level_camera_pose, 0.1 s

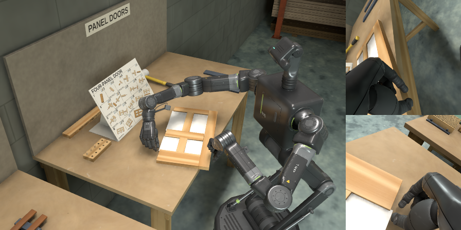R -70 1068 1271, 25 97 -5, -19 0 -98, 4, tips 19 32 125, 16 59 125, 6 44 74, -10 40 66, -22 39 60. L 210 1069 1202, -26 96 5, -20 0 -98, 3, tips 15 -34 124, 16 -60 125, 6 -43 74, -10 -40 66, -22 -39 60. Base. Camera 1100, 1 57 82, 100 -1 0
R483767568525597495481500402004t500500500i500500500m500500500r500500500l500500500 L552767550474596505480500402003t500500500i500500500m500500500r500500500l500500500 B500500500

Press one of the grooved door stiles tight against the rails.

R485766579526596496482501402004t496501499i499500500m500500501 L555767563473596505481500402003i500500499
